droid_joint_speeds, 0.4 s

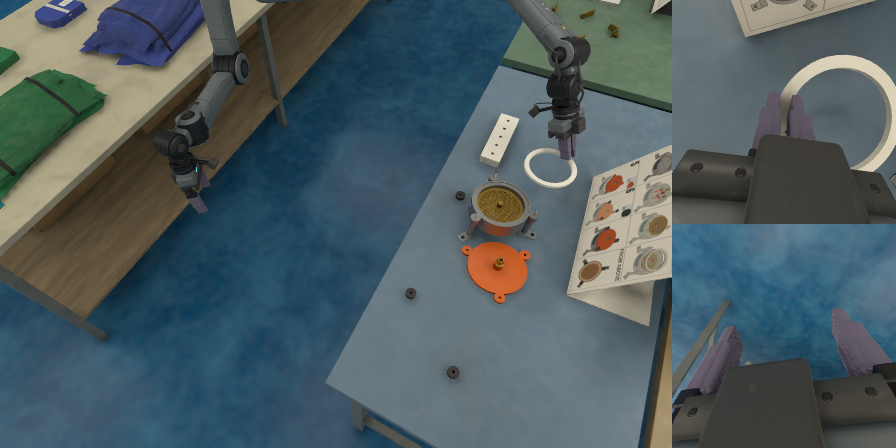R joints 9 -3 14 91 18 -97 53, 483 -325 30, 8 11 -99, -99 -9 -9, 94. L joints 0 69 -7 63 -45 -19 90, 430 756 84, 37 28 -88, 60 -80 -1, 11. Torso joints 546. Base. Camera 1257 115 1041, -54 -3 -84, 2 100 -5

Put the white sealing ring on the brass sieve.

[0.00, 0.00, 0.00, 0.00, 0.00, 0.00, 0.00, 0.00, 0.33, 0.01, -0.02, 0.38, -0.42, -0.29, 0.20, 1.00, 0.000, 0.000, 0.000, 0.000]
